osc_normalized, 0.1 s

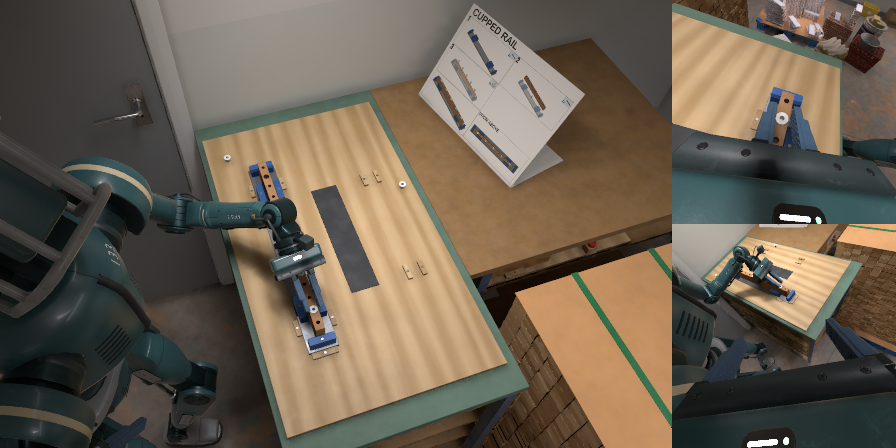R 275 -239 380, 35 71 -61, 89 -45 0, 110. L 444 144 91, 38 -74 -56, -89 -45 0, 21. Base. Camera 510 -458 1248, -2 58 -82, 100 3 0

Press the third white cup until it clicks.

[0.000, 0.000, 0.000, 0.000, 0.000, 0.000, -1.00, 0.003, 0.002, 0.003, 0.000, 0.000, 0.000, 1.00, 0.000, 0.000, 0.000]
